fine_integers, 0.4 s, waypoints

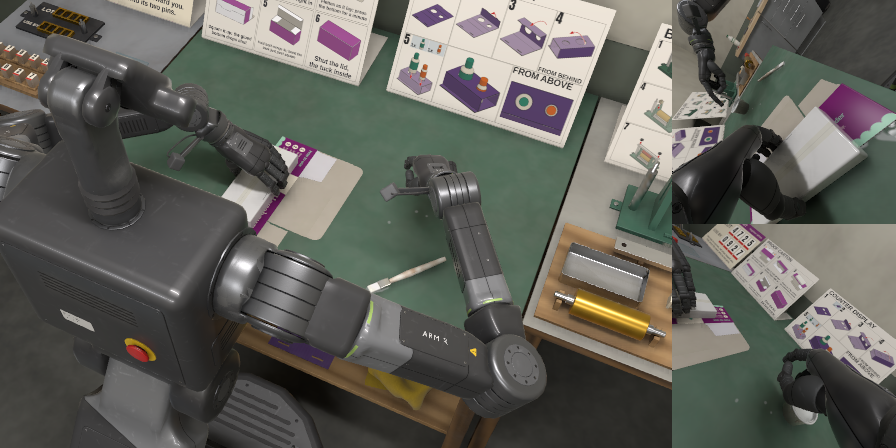R 471 -257 901, 14 14 -98, 88 44 19, 0, tips 32 78 95, 29 110 121, 5 40 64, -10 38 59, -22 37 54. L 421 70 828, 26 -1 -97, 4 100 0, 79, tips 16 -2 125, 21 -95 125, 4 -96 125, -13 -96 122, -28 -92 108. Base. Camera -380 -461 1976, 54 24 -81, 42 -91 1
47076,-25710,90093,16057,26331,3030,0,3227,7799,9463,2876,10985,12149,539,4042,6417,-988,3751,5871,-2228,3710,5415,42140,6989,82758,549,28775,-96,7878,1564,-164,12463,2073,-9507,12550,383,-9576,12544,-1258,-9551,12162,-2806,-9209,10808,0,0,0

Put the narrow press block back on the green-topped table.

47066,-25701,90099,16048,26323,3040,0,3271,7806,9535,2858,10917,12147,539,4044,6410,-979,3790,5914,-2215,3712,5405,42151,7000,84324,545,28780,-123,6378,1727,-4321,11866,1998,-7011,12550,402,-8528,12535,-1180,-8926,12156,-2804,-9205,10811,2,-4,0
